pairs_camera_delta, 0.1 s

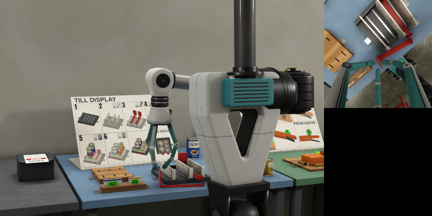R -11 195 1529, -2 99 14, 62 12 -78, 24, tips 0 -19 200, 16 9 199, -16 9 200. Base. Camera 1298, 2 -99 -14

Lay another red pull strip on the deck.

position x=+0 y=+3 z=+0 rotation rx=+0.0 ry=+0.1 rz=+0.0 grip=-1 thumb thumb_x=+0 thumb_y=+3 thumb_z=+0 index index_x=-2 index_y=-1 index_z=+0 middle middle_x=+2 middle_y=-1 middle_z=+0 | base forward=+0 left=+0 turn_left=+0.0
